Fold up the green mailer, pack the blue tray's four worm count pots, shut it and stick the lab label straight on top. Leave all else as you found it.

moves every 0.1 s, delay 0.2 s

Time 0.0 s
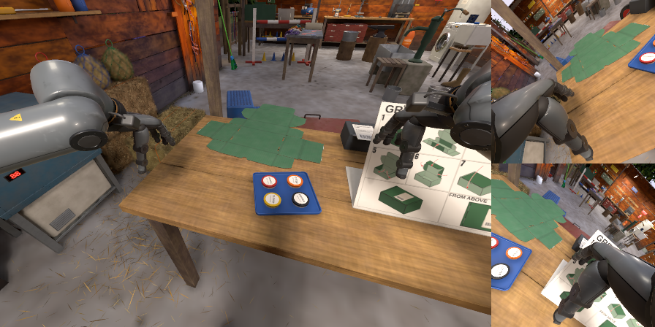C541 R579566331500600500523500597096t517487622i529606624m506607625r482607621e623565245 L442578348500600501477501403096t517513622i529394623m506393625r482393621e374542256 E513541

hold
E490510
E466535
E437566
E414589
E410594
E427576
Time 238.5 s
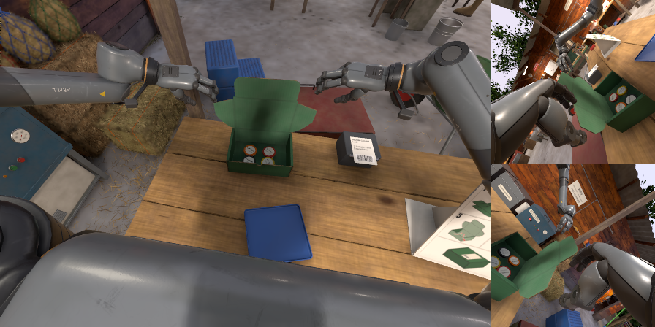C560 R564596364462581544413452513058t517509623i527584625m506584624r487540567e615580256 L465596371544584532410544507058t516491623i527416625m506415625r487460567e385535288 E509559

L497495508502499497500
L499499502
L500500500
L500500500
Li500499500
Lt500503500i500496500m500505498
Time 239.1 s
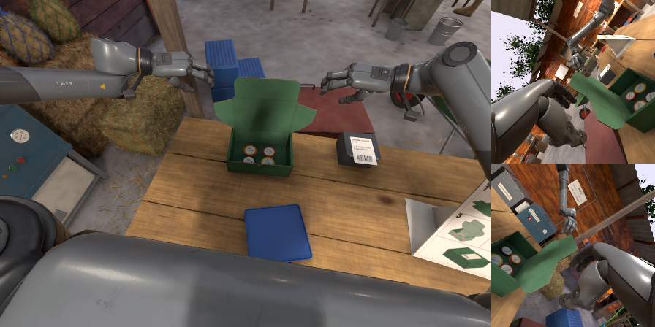C560 R565596364462581544413452513058t517509623i527584625m506584624r487540567e616580256 L465594375547582534412547507058t516491623i527416625m506415625r487460567e385536290 E509559

Lt500509501i501490501m500518490
Lt500517500i501487501m500537470
Lt501518498i502484498m500534461
Lt501513498i501489498m500520463
hold
Lt500503499
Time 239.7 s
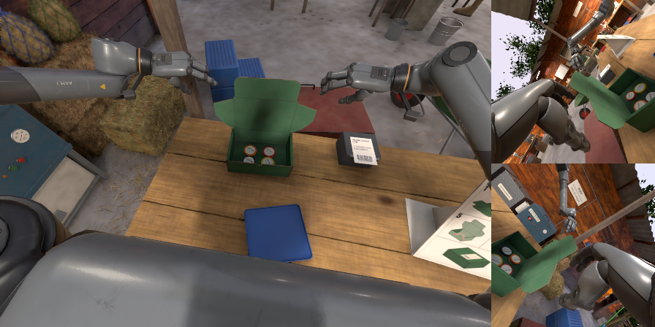C560 R564596364462581544413452513058t517509623i527584625m506584624r487540567e616580256 L465595375547582534412547507065t517508623i529399625m506454590r487460567e385536290 E509559

Lm500500497
hold
Rt500497501i500504501m500495499
Rt500491501i501510501m500480490
Rt500484500i501515500m500466473
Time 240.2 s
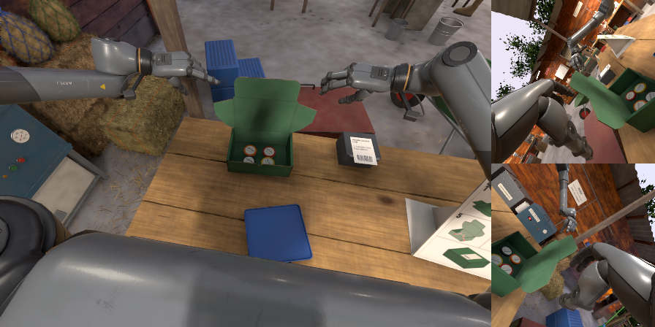C560 R564596364462581544413452513058t517509623i527584625m506584624r487540567e616580256 L465595375547582534412547507071t517513622i529395624m506456576r487460567e385536290 E509559

Rt500482498i501514499m500467458
Rt500486498i501511498m500480466
hold
Rm500498493
Rm500500494
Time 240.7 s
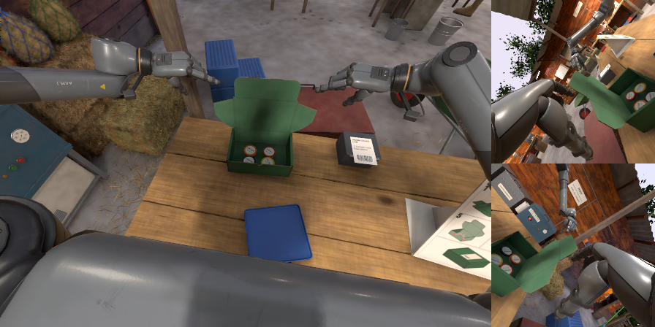C560 R565596364462581544413452513069t516489622i529603624m506545582r487540567e616580256 L465595375547582534412547507071t517513622i529395624m506456575r487460567e385536290 E509559

Rm500500496
hold
hold
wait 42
R499502500501498500500t500505502i499496501 L503502499501502499500t500495501i500504501
R497504500502496501500t500508502i499493501 L505504499502504498500t500493502
